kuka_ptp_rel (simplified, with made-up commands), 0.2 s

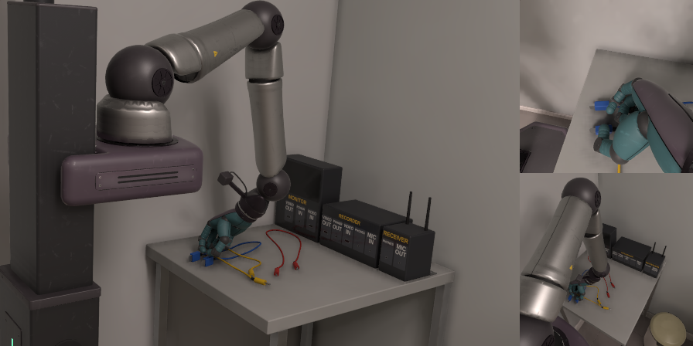R joints -16 73 -4 98 -115 -46 63, 340 186 17, -52 -7 -85, 12 98 -16, 9, tips 18 30 106, 18 64 108, 6 43 74, -10 40 66, -21 39 60. Torso joints 830. Base. Camera -483 -1042 556, 60 77 -22, 79 -60 7

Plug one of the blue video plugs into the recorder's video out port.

PTP_REL {A1 0.35, A2 0.42, A3 -0.14, A4 -0.35, A5 -0.17, A6 -0.14, A7 -0.23}
